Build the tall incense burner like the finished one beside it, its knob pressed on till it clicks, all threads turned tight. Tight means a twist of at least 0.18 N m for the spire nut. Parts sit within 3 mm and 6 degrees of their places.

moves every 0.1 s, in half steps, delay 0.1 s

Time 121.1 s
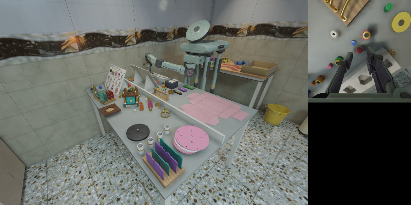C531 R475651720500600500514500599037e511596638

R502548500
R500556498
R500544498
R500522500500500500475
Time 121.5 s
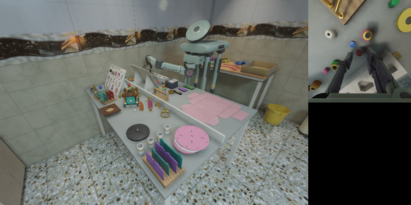C531 R475659720500600500514500599037e510600637

R502510500
hold
hold
hold
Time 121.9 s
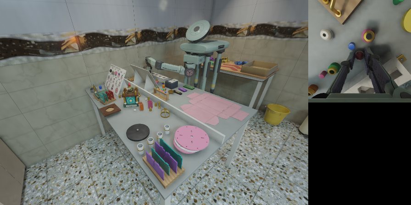C531 R475662720500600500514500599023e510601637

hold
hold
R500450500
R500400500
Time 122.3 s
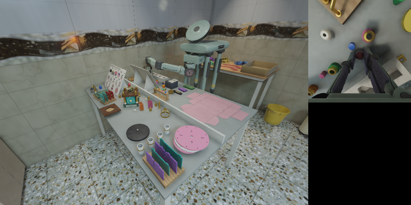C531 R475662720500600500514500599022e510601637

R502384492
R505400479500500500500
R510424453502502500500
R519452426503502503500
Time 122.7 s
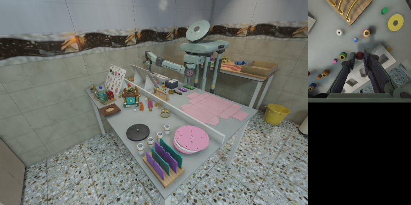C531 R475640718499600500514500599022e513591636

R524472403503500503500
R527484391504500501500
R529490384504502501500
R529490384504502501500
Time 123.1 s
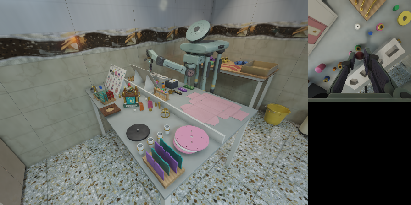C531 R480632699497600503515497599022e514584613

R530490382501500502500
R529490386501500502500e539502386
R529490386504500501500
R529490386504502501500
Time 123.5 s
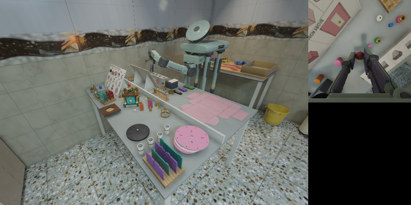C531 R486629674493600506515495599022e521583586

R529490384503502503500
R529490384503500503500
R529490386504500501500
R529488384504502501500e577534414
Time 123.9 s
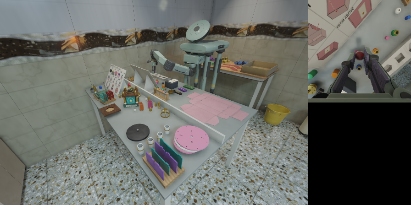C531 R492627649491599510516492598022e535585562

R529488384503502503500
R529490384503500503500
R529490384503500503500
R529488386503502503500e600522447
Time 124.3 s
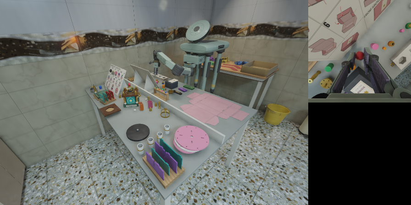C531 R499624623488598513517489598022e553593544

R527488383501502502500e608510455
R527490383501500502500e612500466
R521494384501500502500e603500476
R513500384500500500500e584504484
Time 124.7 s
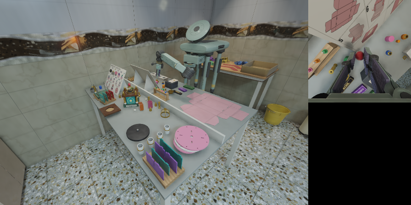C531 R505622598486598516518487597022e576596534

R503508381497500497500e567492494
R494514383495498495500e546494497
R491516380493498494500e533490500
R491518380493498496500e528480505
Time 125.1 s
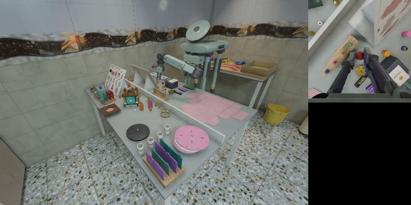C531 R506623573487598515518487598022e591596532

R491518380493498496500e517484504
R491516382493500496500
R489518382493498496500
R488518384493498496500
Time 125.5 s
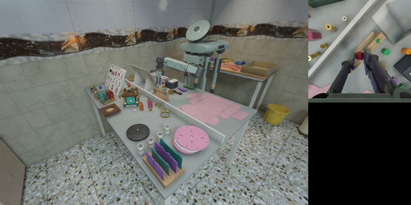C531 R504626547491599511517491598022e595594532

R489518380491498494500
R488518384491498494500
R488518384491498496500
R489518382493500496500
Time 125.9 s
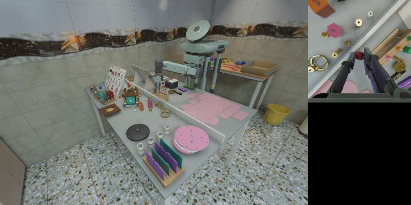C531 R502630521495600507515494599022e590595532

R489520382493500496500
R488524385491498496500
R489540406491498496500
R491560430
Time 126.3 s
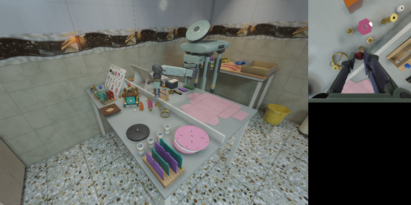C531 R500634496498600503514497599022e579596533

R493584461
R496600484496500499500
R494588499
R498568501
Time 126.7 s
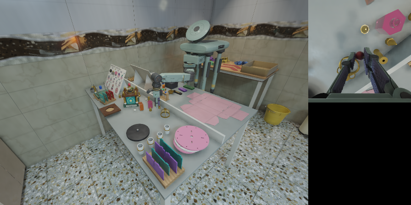C531 R499648486500600501514499599022e575604532

R498542501
R498522500
hold
R500500502
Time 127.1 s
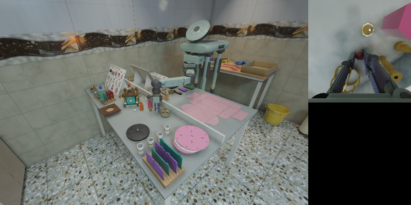C531 R498662486500600500514500599022e576609531

hold
hold
R500500500500500500515
hold
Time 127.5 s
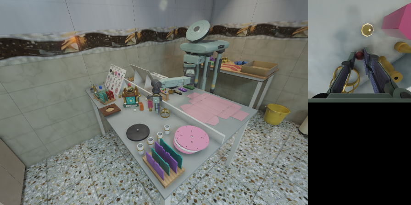C531 R498662486500600499514501599022e576609531

hold
hold
hold
hold
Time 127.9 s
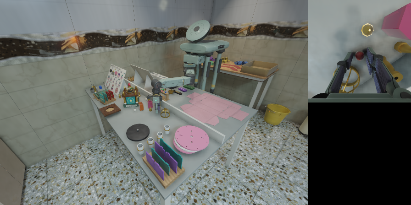C531 R498662486500600499514501599037e576609531

R500492500
R500448500
R500402502
R500384515502500500500
R502400532
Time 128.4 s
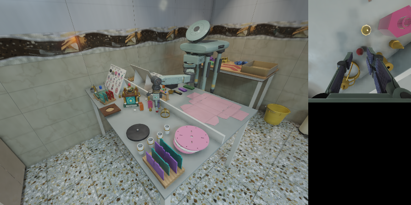C531 R498651486500600499514501599037e575604532

R505430561506500501500
R506452590507500504500
R508468609509500504500
R508478617509500504500e554482497
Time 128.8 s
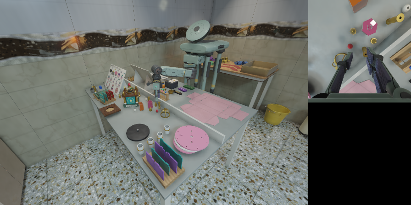C531 R499635496499600502514498599037e580596533

R507482626511500505500e549474502
R509482626512498503500e541482502
R509482628512498503500
R509482628513500505500
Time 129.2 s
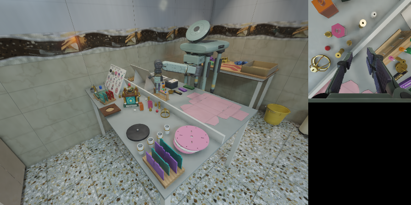C531 R501629524495600508514493599037e591591533

R508482624513500505500
R508480624511500505500
R507480626511500505500
R507482626512500503500e492506498
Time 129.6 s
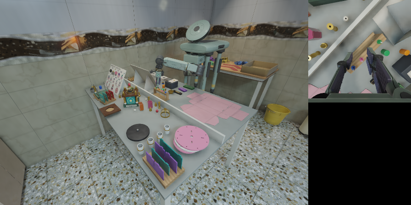C531 R503625551491598515514486598037e596590533

R508482624512500503500
R507482626511500505500
R502484622511500505500
R495488625
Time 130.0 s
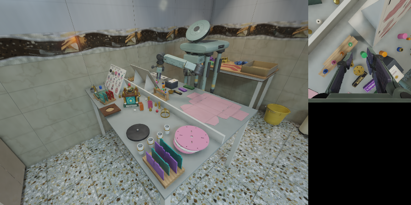C531 R505621578488597522514480597037e594588534

R482498621e433482514
R467508615500500498500e401500516
R457514613497500497500e382504526
R450518615495502497500e367508539
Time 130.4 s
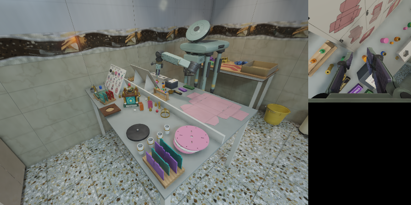C531 R502620604487596524515478597037e579585537

R451516613493502496500e366510551
R451518613493500496500e368512564
R449518611492500498500e388498575
R449518611492500498500e394500585
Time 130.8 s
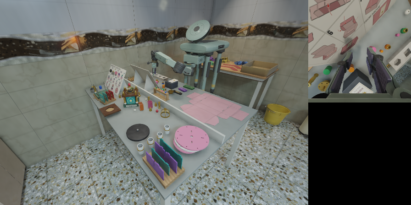C531 R492624629491598518514483598037e551586548

R451516611492500498500e396510593
R449518613495500497500e406506602
R448520615495500497500e423496610
R449518613492500498500e433494617
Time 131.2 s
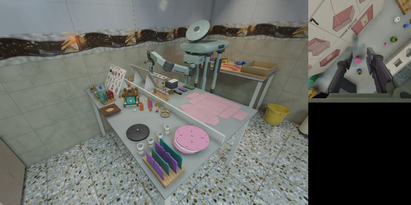C531 R483627650494599513515488598037e529587569

R449518613492500498500
R446518614492500498500
R447518612492500498500
R450520609494500499500
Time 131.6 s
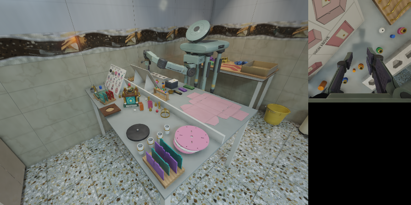C531 R471632678498600506514494599037e516586597

R454528600494500499500
R459542589494500499500
R470564561
R481578532500500502500
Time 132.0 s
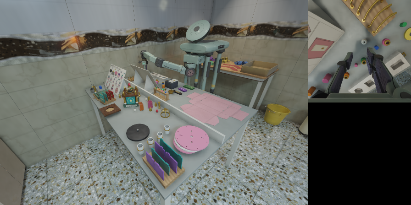C531 R462638700501600500514499599037e511591626

R489570510
R496554501
R499526498
R499508498
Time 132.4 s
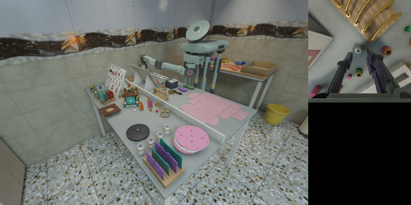C531 R460652705500600500514500599037e510598630

hold
hold
R499524498
R499546496
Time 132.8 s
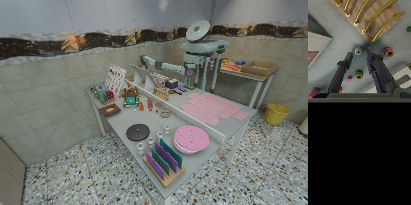C531 R459654705500600500514500599037e509598629

R499544496
R500524498500500500477
R500510500
R500506500
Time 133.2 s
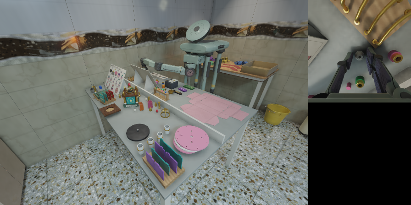C531 R459661704500600500514500599034e508602628

hold
hold
hold
hold
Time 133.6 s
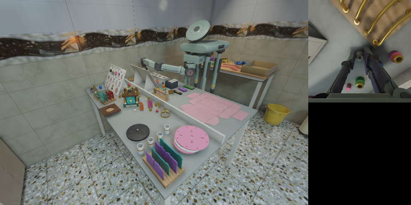C531 R459662704500600500514500599022e508602628

R500448500
R500398498
R508380492
R518402478
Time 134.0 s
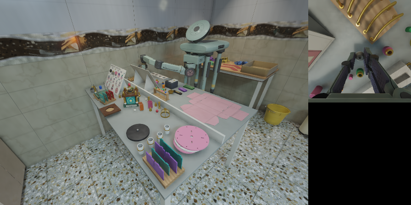C531 R460648703500600500514500599022e510597628

R533428453
R551458428
R564478411
R570488404
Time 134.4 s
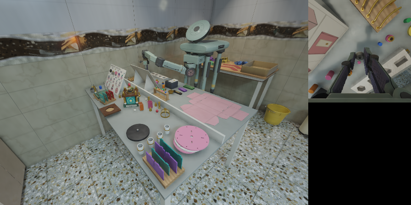C531 R468634692499600500514500599022e512588616

R572490401
R575490399e537490388
R575490399e544494391
R572490401e550496399
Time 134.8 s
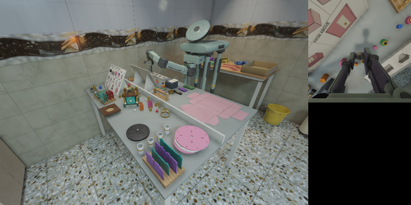C531 R481632673499600501514500599022e519583590

R573490399
R574490401
R572490401
R572490401
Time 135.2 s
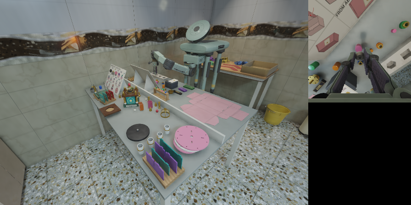C531 R499629648499600501514500599022e532582568

R572490401e583518416
R575490399e588526419
R575490399e595530425
R572490401e603528435
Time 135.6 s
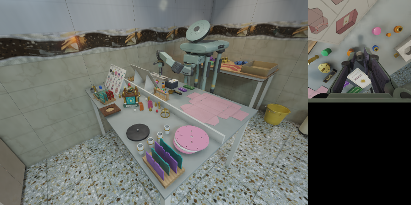C531 R515627627499600501514500599022e550586549

R572490401e628510444
R573490399e652496454
R573488399e660492472
R573488399e668494487
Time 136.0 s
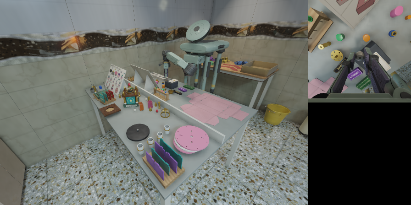C531 R530625605499600500514500599022e577589536

R572490403e664498502
R572490401e670494522
R575488399e667492542
R572488401e652488559
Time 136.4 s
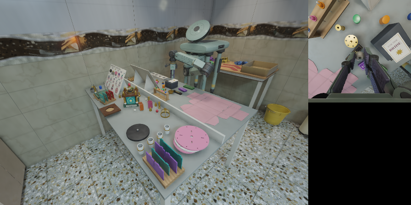C531 R546623583500600501514499599022e614589535

R571488400e636488567
R573488397e620488573
R572488401e599486574
R573490399e578494567
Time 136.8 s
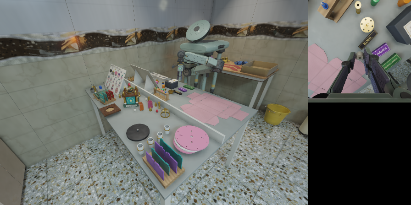C531 R561620562500600501514499599022e644587549

R573490399e561494561
R571488400e546498547
R571488400e534490544
R573490399e525498531
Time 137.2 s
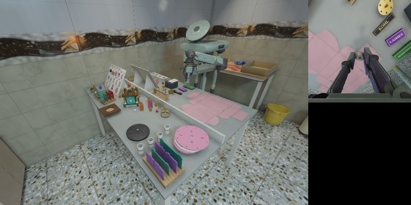C531 R577617540500600501514499599022e659586561

R570490404e516492525
R561492412e509484521
R548494432e503488511
R530498456
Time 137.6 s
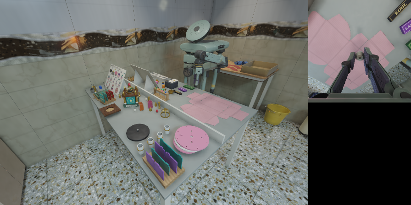C531 R591616521500600501514499599022e663584567

R512500478
R502502492
hold
hold
hold
